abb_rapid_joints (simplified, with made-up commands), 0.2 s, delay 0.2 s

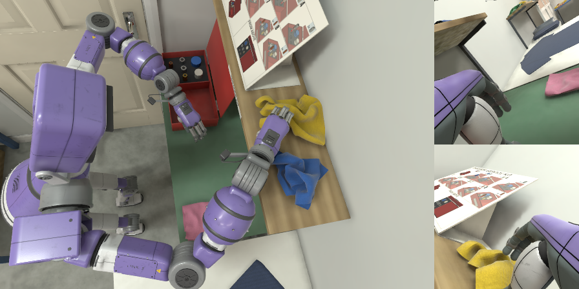R joints 108 24 -51 85 73 -45 3, 646 50 437, 42 52 -74, 46 58 67, 54, tips 15 11 124, 21 80 125, 4 80 125, -13 81 122. L joints 91 80 -77 129 99 -25 -23, 427 146 172, 20 -32 -93, -48 79 -38, 46, tips 15 -16 124, 21 -77 125, 4 -78 125, -12 -78 121. Torso joints 421. Base. Camera 364 -247 1113, 15 34 -93, 98 -15 11
T_ROB_R: MoveAbsJ [108.0,24.2,-50.9,84.9,73.1,-44.8,3.0], v10, fine, tool0;
T_ROB_R: g_MoveTo 53.7;
T_ROB_R: Set_thumb [15.0,11.5,123.8];
T_ROB_R: Set_index [20.9,80.2,125.4];
T_ROB_R: Set_middle [4.0,80.1,125.3];
T_ROB_R: Set_ring [-12.5,80.5,121.5];
T_ROB_L: MoveAbsJ [91.1,80.4,-77.3,129.1,98.6,-25.1,-23.2], v10, fine, tool0;
T_ROB_L: g_MoveTo 46.1;
T_ROB_L: Set_thumb [14.8,-16.4,124.2];
T_ROB_L: Set_index [21.3,-77.4,125.0];
T_ROB_L: Set_middle [4.1,-77.5,124.7];
T_ROB_L: Set_ring [-12.1,-77.8,121.4];
Set_torso [420.6];
Set_base [0.0,0.0,0.0];

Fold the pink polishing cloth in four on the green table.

T_ROB_R: MoveAbsJ [108.4,22.4,-51.3,83.0,72.3,-44.3,2.8], v40, fine, tool0;
T_ROB_R: g_MoveTo 52.6;
T_ROB_R: Set_thumb [14.6,12.2,123.9];
T_ROB_R: Set_index [20.9,80.3,125.4];
T_ROB_R: Set_middle [4.1,79.9,125.3];
T_ROB_L: g_MoveTo 46.2;
T_ROB_L: Set_thumb [14.8,-16.6,124.2];
T_ROB_L: Set_index [21.3,-77.0,125.0];
T_ROB_L: Set_middle [4.2,-77.1,124.7];
